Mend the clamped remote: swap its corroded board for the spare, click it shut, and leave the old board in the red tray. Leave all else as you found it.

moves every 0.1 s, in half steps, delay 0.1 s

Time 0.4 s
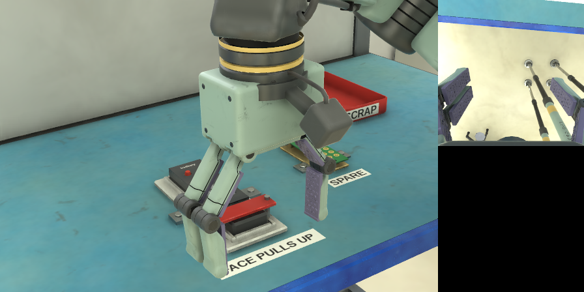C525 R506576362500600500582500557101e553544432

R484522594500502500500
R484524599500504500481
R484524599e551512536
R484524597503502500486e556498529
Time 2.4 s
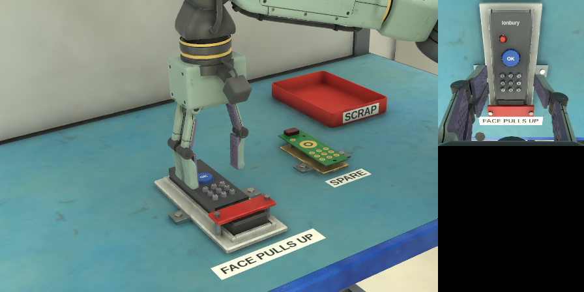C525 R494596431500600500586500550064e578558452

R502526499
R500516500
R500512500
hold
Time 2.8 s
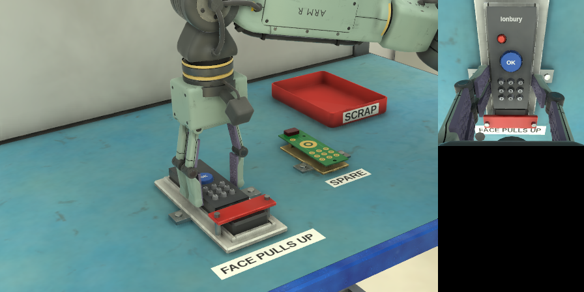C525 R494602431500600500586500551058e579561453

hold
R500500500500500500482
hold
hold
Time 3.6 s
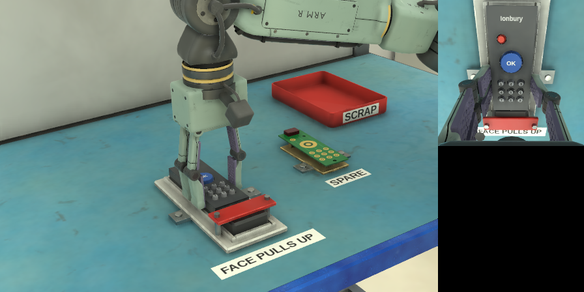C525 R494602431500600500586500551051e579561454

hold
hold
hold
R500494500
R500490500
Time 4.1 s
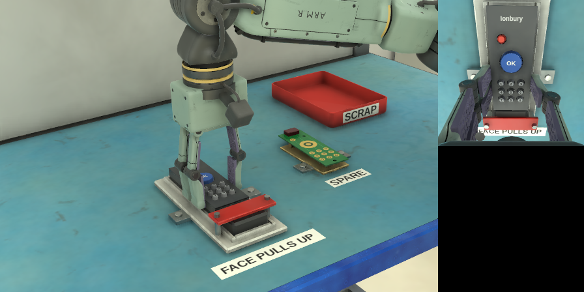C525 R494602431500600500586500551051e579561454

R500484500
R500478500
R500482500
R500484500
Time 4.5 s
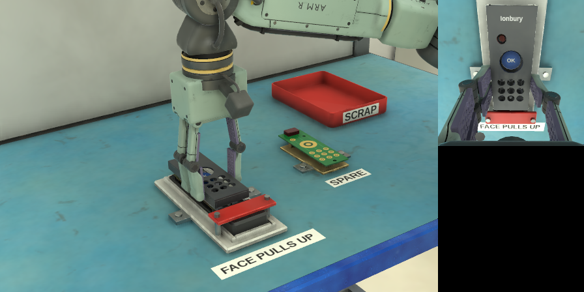C525 R494599431500600500586500551051e579560453

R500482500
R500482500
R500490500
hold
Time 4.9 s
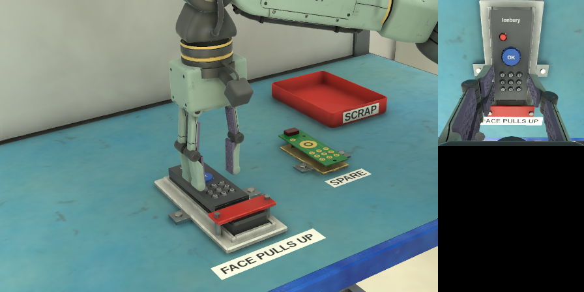C525 R494595431500600500586500551043e578558452

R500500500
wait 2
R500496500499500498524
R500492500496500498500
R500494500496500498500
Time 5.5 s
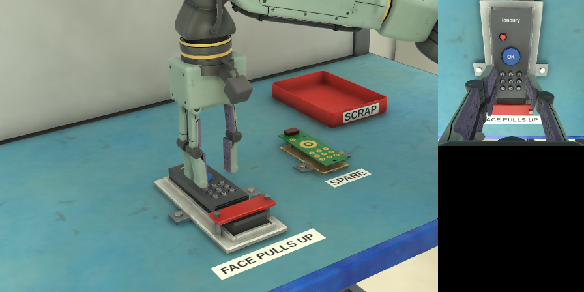C525 R494594431501600499586500551042e578558452

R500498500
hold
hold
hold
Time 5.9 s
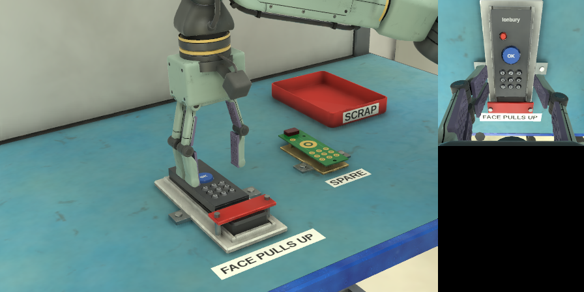C525 R494594431501600498586500551064e578558452

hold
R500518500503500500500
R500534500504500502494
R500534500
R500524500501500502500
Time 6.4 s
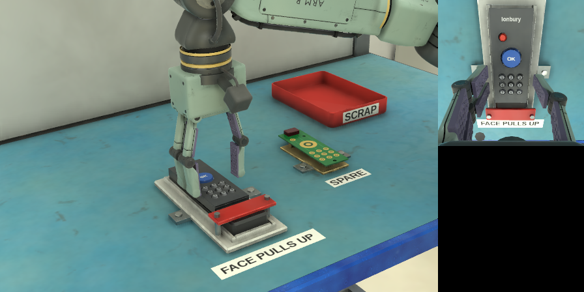C525 R494599431501600500586500551060e578559453

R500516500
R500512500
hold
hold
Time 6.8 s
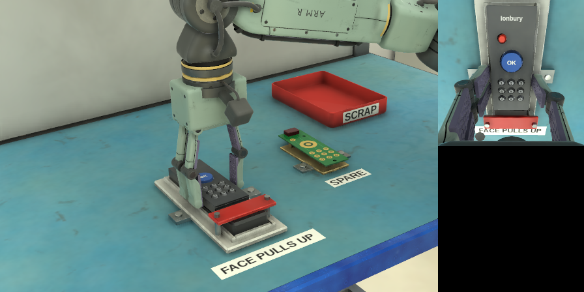C525 R494602431500600500586500551058e579561453

R500498500500500500482
hold
R500500500
hold
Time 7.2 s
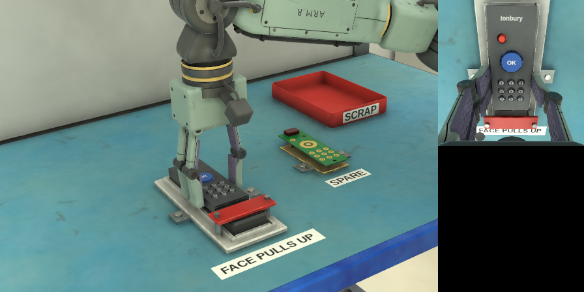C525 R494602431500600500586500551052e579561453

hold
hold
hold
hold
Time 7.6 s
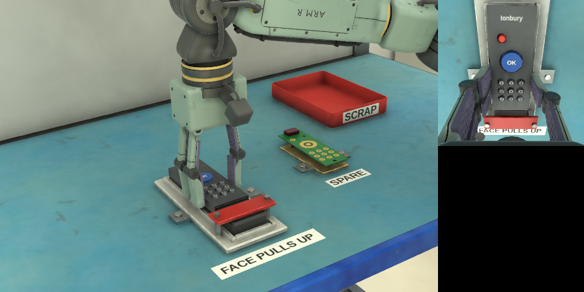C525 R494602431500600500586500551051e579561453

hold
hold
R500494500
R500486500
R500476500
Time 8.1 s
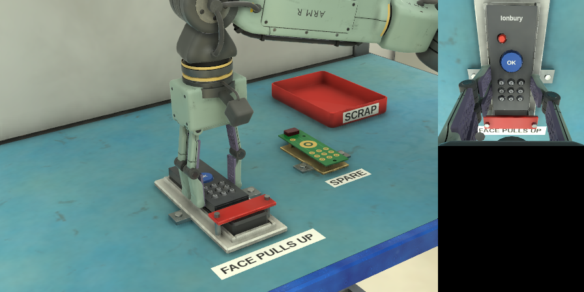C525 R494601431500600500586500551051e579561453

R500470500
R500480500
R500492500
hold
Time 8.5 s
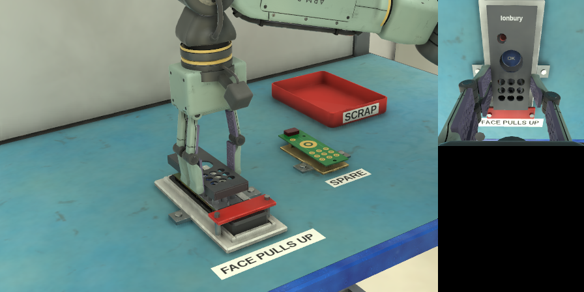C525 R494596431500600500586500551051e578559452

hold
R476494499
R449490498
R424494496
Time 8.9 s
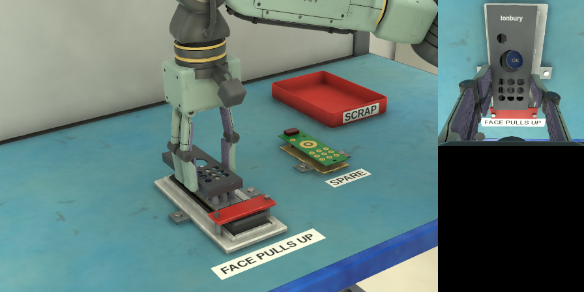C525 R490595431500600500586500551051e576558452

R405498496501500502500
R394506495503500503500
R400516495
R425536497
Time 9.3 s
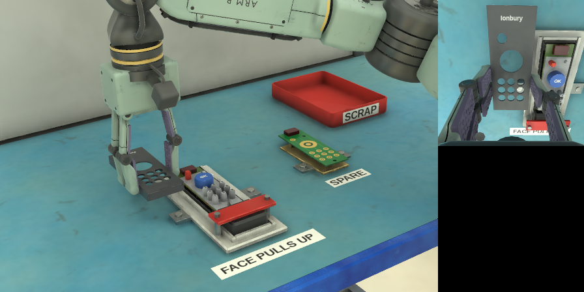C525 R470596429501600500586500551051e559558443

R452548498
R479542499
R494530499
R500518500
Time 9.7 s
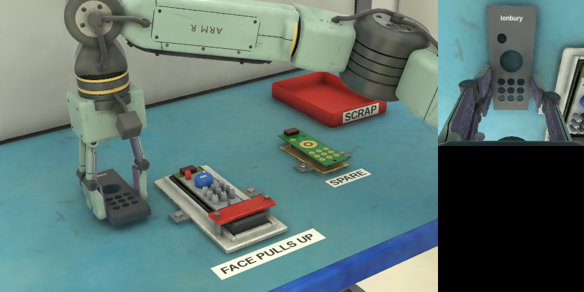C525 R461604429500600501586500551051e549562438

R500510503500500500510
hold
hold
R502500499
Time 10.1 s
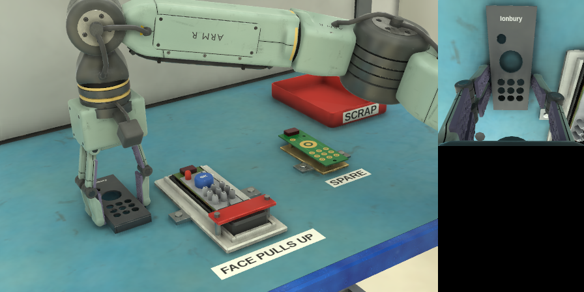C525 R461606429500600501586500551061e550563438

hold
R500500500
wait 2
R500484500
R503466500500500500485
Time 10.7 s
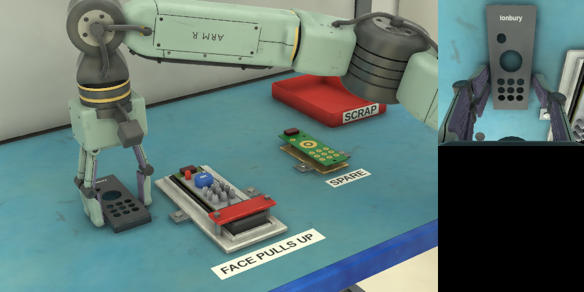C525 R461606429500600501586500551061e550563438

R519452497
R540450498
R571462498
R591482497
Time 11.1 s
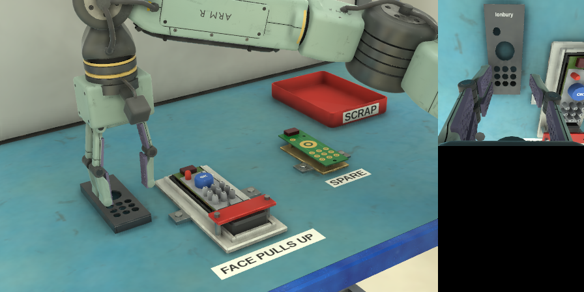C525 R466597429499600501586500551048e553559439

R604494497
R603498495
R586502496497500497500
R563502497
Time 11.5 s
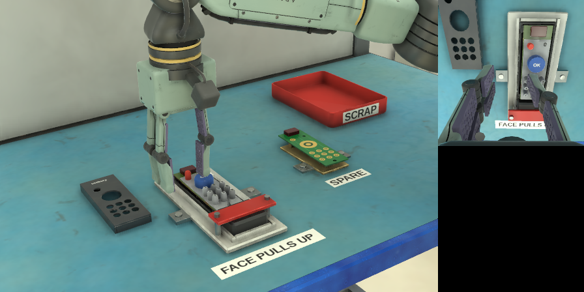C525 R487595428499600501586500551046e572557450

R534502497
hold
hold
hold
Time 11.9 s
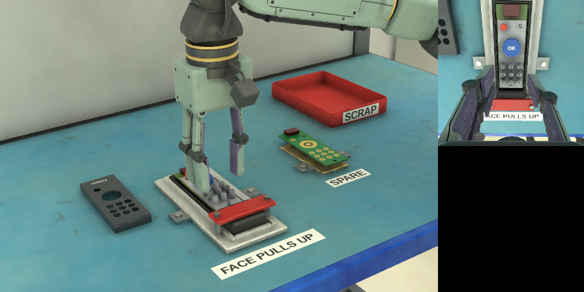C525 R495595428500600501586500551046e579557452

R501510502
R501520502500502500495
R498526501
R498522501
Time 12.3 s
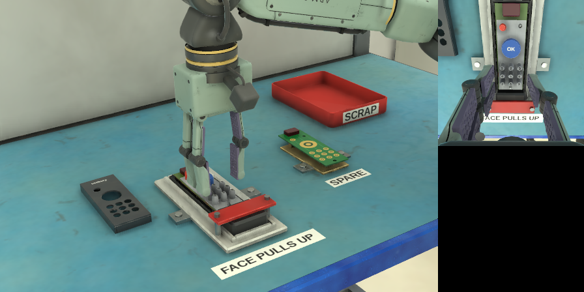C525 R495597428500600500586500551046e579558453

R500516500
R500510500
hold
R500502500
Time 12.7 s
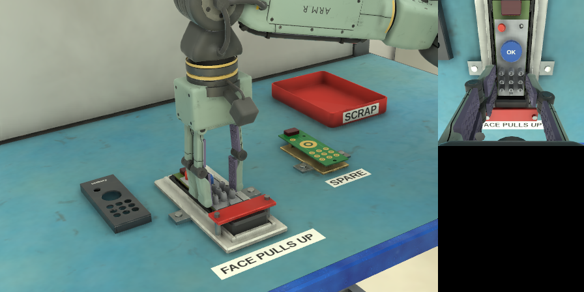C525 R495601428500600500586500550041e579560453

R500500500500500500488
hold
R500500500
hold
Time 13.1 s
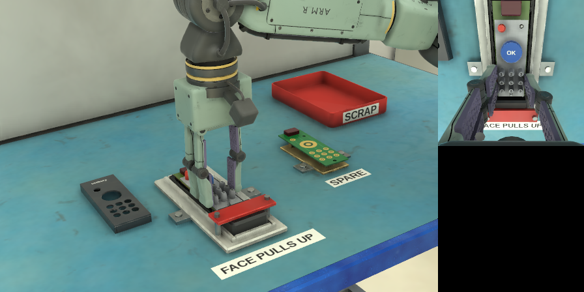C525 R495601428500600500586500550034e579560453

hold
hold
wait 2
R500494500
R500488500
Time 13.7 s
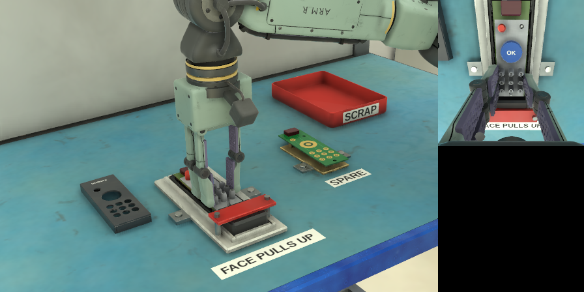C525 R495601428500600500586500550033e579560453

hold
R500496500
hold
hold
R500490500
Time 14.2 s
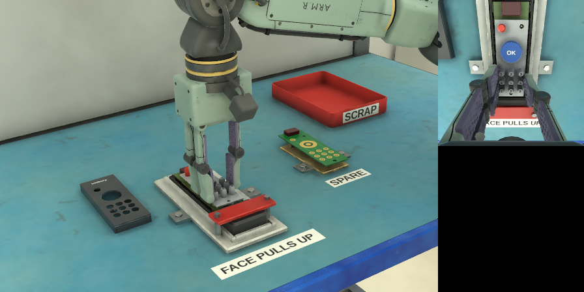C525 R495599428500600500586500550033e579559453

R504480502
R524478504
R548482507
R571490511
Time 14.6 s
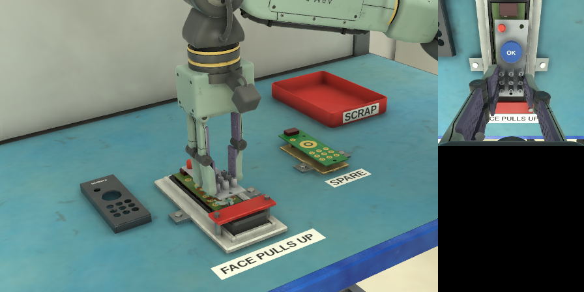C525 R497596429500600501586500550033e581558453

R584496513e587480508
R588508515e595482504
R583520512e586502506
R560536510e563518507
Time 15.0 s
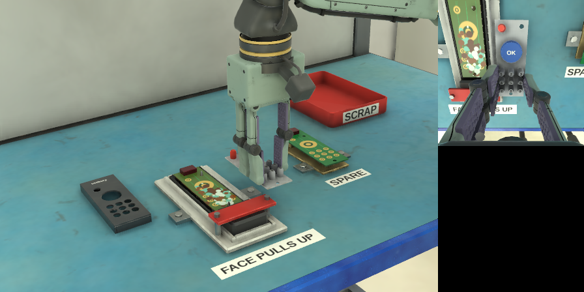C525 R514595432500600501586500550033e599555455

R534542506499498498500
R514538501
R503526500
R501518502
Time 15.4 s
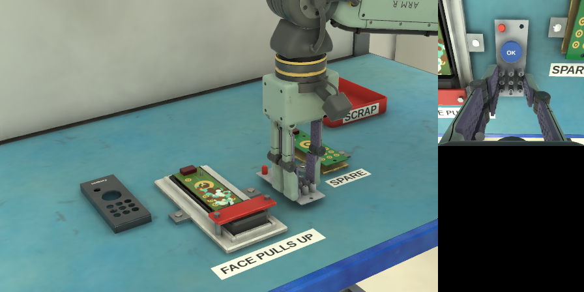C525 R523603433500600500586500551033e608559457

R500510500500502500510
R500504500
hold
hold
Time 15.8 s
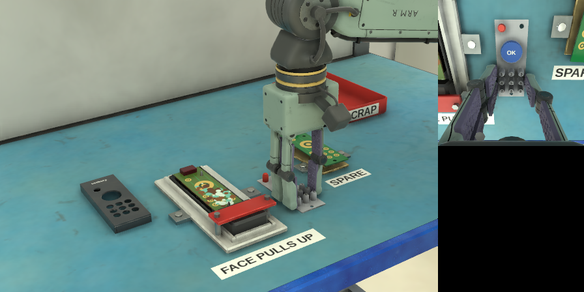C525 R523606433500600500586500551041e608561457

hold
hold
R500484500
R497466500500500500511
R483454498
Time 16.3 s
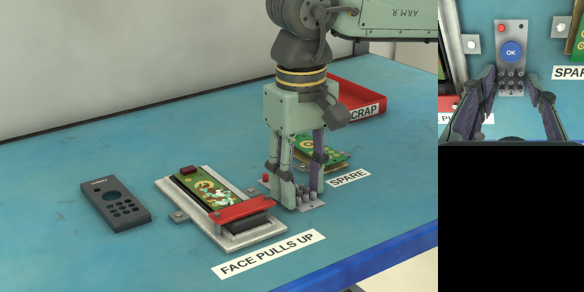C525 R523605433500600500586500551043e608560457

R465456498
R438468497
R415482498
R404494497
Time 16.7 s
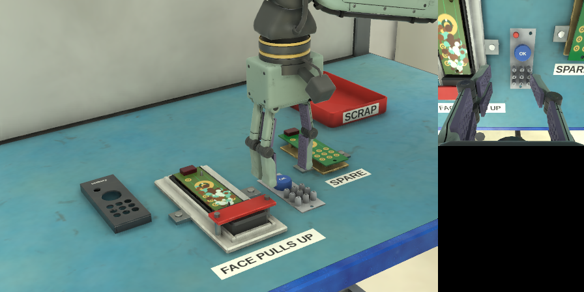C525 R515596433500600500586500550054e600555456

R409502497
R427506496
R446508498
R472508500
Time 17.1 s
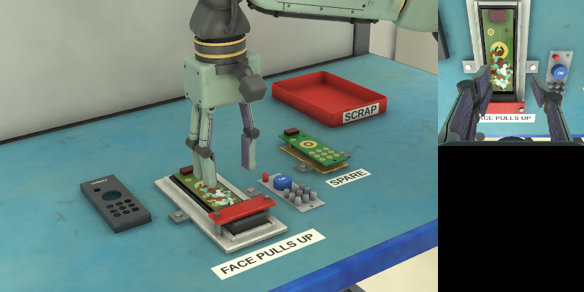C525 R497595432501600500586499551054e582554452

hold
hold
hold
R500514500
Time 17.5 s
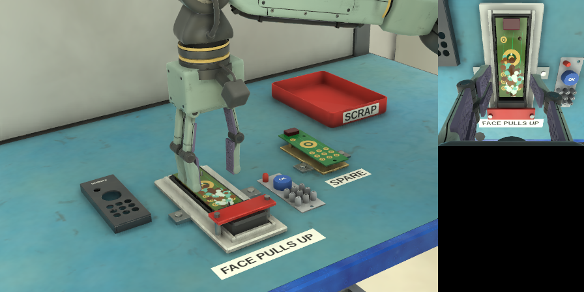C525 R493596432500600500586500551054e579555451

R500526500500500500494
R501528502
R501522502
R502514499
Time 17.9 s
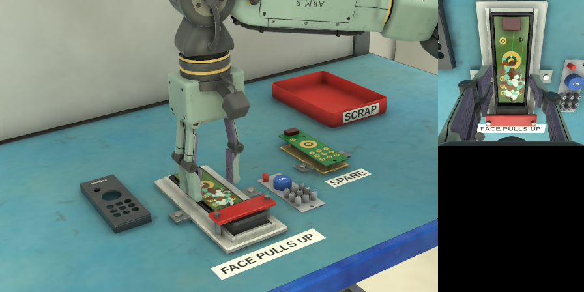C525 R493600432500600500586500551049e579557452

R499510498
hold
R500502500
R500502500500500500490
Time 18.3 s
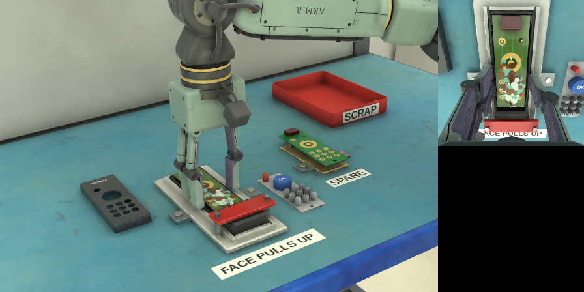C525 R493603432500600500586500551048e579558453

hold
hold
R500502500500500500492
hold
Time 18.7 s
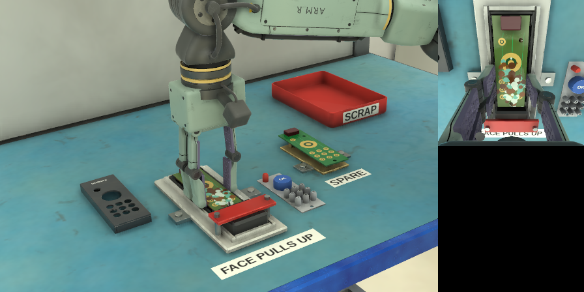C525 R493602432500600500586500551042e579558453

hold
R501502502500500500495
hold
hold
